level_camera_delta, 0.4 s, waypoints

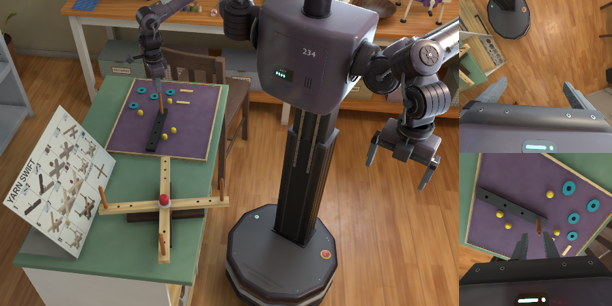R -268 1092 1401, 0 100 0, -40 0 91, 28. L 380 756 670, 0 100 0, 83 0 -56, 110. Base. Camera 2084, 1 72 69, 100 -1 0

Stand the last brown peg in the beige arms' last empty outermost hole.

R503508512500501500500 L499499500 B500500500
